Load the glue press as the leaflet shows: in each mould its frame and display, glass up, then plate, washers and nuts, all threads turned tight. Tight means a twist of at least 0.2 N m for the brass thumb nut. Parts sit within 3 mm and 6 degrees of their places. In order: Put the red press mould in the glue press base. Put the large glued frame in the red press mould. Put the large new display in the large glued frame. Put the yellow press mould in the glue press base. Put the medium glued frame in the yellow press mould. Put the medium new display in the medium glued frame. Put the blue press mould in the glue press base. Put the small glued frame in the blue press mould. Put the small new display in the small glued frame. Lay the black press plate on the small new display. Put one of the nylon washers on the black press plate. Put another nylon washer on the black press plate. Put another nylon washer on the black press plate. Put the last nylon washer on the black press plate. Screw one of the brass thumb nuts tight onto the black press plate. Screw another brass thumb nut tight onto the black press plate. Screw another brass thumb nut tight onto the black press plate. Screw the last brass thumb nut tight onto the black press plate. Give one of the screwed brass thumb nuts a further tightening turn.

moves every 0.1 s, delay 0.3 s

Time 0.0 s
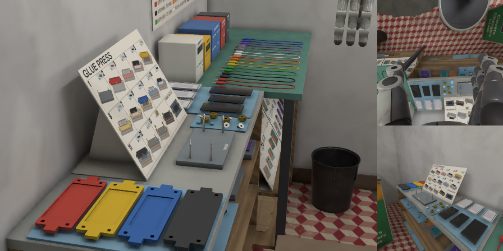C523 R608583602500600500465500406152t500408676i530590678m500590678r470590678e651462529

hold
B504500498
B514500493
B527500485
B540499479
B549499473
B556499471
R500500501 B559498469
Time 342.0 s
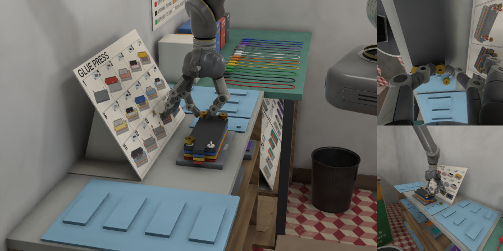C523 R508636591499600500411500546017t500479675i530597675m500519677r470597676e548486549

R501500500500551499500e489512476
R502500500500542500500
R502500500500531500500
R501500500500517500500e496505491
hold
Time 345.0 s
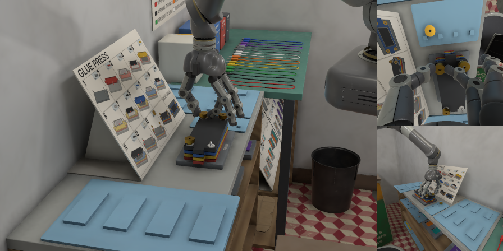C523 R508636591500600500592500460017t500478675i530595677m500519677r470594676e531512511

R500500499500547500500
R500499500500542500500
R500499500500531500500
R500500500500517500500
hold
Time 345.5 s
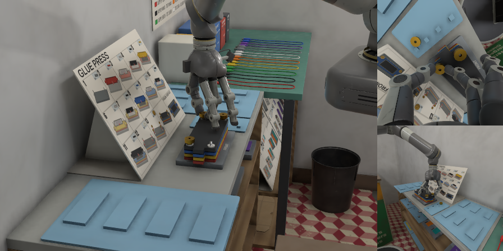C523 R508636591500600500549500413017t500478675i530595677m500519677r470594676e529521506

hold
R500499500500500500500t500515494m500477490
R500498500500498500500t500505498m500492497
R500499500500487500500t500499500m500501500
R500500500500474500500t500498500m500502500
R500500500500461501500t500497500m500503500
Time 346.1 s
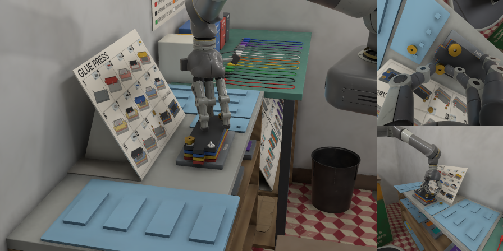C523 R508636591500600500529500404018t500478675i530595677m500519678r470594676e528525504

R500500500500451501500t500497500
R501500500501447500500i500502499m500502500r500502499
R501499500501446500500
R500499500500446500500i500514492r500513493e507477518
R501500501500446500500m500503500
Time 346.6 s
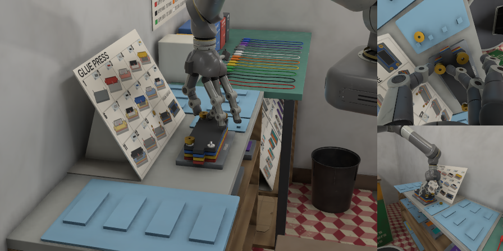C523 R508636591499600499577500436025t500474676i530595677m500523678r470594676e530516509

R500500500500446500500r500510495
R500499500500446500500i500511493m500501500r500513493
R500499500500447500500t500499500i500512492r500514491
R500500500500447500500i500512492r500512491
R500500500500446500500i500509493
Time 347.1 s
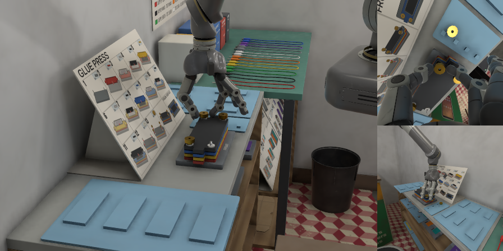C523 R508636591500600500593500537028t500473676i530608669m500525678r470606670e534503520

R500499500500447500500r500505496e510485523
R501499500500447500500i500503497r500508493
R501500500500448500500r500505496
R500500501500457500500r500503497
R500500501500469500500i500501499r500501499
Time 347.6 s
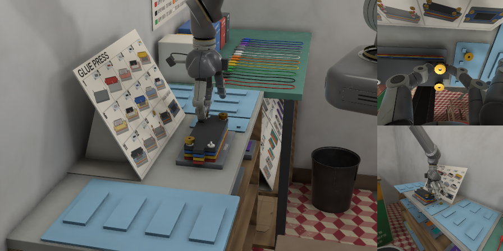C523 R508636591500600500514500599029t500473676i530623659m500525678r470619662e540492534

R500500499500484500500
hold
R501500500499500500500
hold
hold
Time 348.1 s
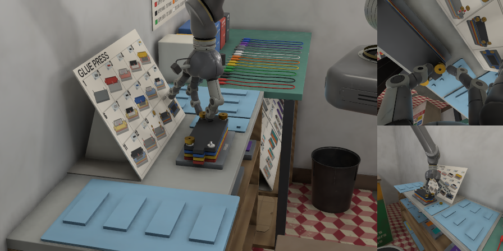C523 R508636591500600500446500584029t500472676i530624657m500525678r470624657e545488543

R499499500500502500500t500504500m500497500
Rt500505500m500496500
R499500501500502500500m500496500
R500500501500505500500t500505500m500496500e498503494
R500500501500515500500t500499500m500496500
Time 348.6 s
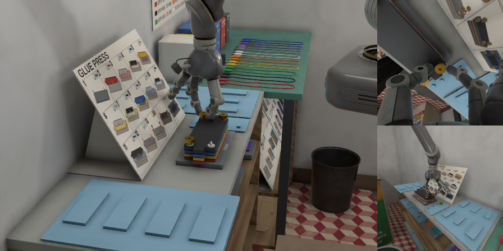C523 R508636591500600500447500585028t500473676i530624657m500525678r470625657e545488543

R500500500500527500500t500501500m500499500
R500500500500540500500t500508497i500498502m500489496r500497502
R500500500500549500500t500517494i500493506m500478491r500494505
R499500500500544500500t500523491m500470486r500493506
R499500500500532500500i500492506r500492506
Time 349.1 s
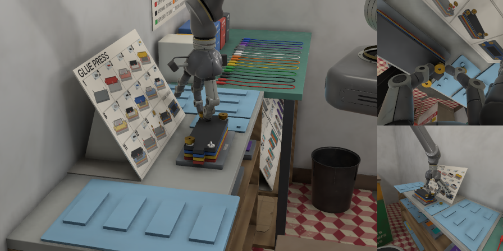C523 R508635591500600500469500595022t500475676i530624657m500521678r470625657e543490540

R499500500500517500500i500492506m500470486r500492506
Ri500492506r500492506
Ri500492505r500492505
Ri500492505r500492505
R500500501500501500500i500492505r500492505
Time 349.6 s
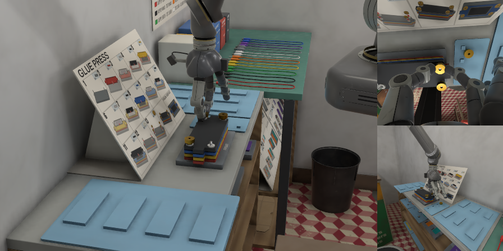C523 R508636591500600500536500593018t500478676i530615665m500520677r470615665e539494531

R500500501500510500500i500492505r500492505
R499500501500518500500i500493504r500492504
R499500501500521500500e494508488
R500500501500520500500
R500500501500513500500i500498500r500497501
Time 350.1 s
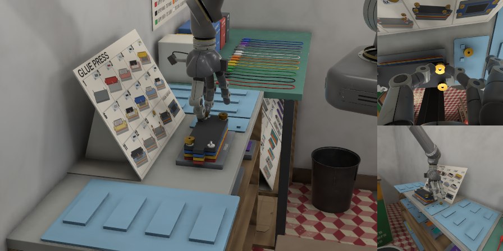C523 R508636591500600500543500590018t500478676i530603673m500519677r470603673e539495530

hold
Ri500498501
hold
R499500501500502500500
R500500501500512500500
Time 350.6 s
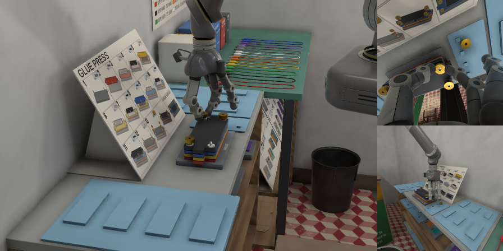C523 R508636591500600500566500575018t500478676i530597675m500519677r470595676e537498526

R500500501500525500500
R500500501500539500500
R500500501500547500500
R500500501500542500500
R500500501500532500500
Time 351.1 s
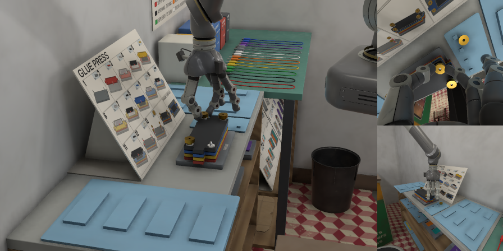C523 R508636591500600500580500560018t500478676i530596676m500520678r470595676e536500524

R500500501500518500500
hold
hold
R500500501500512500500e497509493
R500500501500527500500
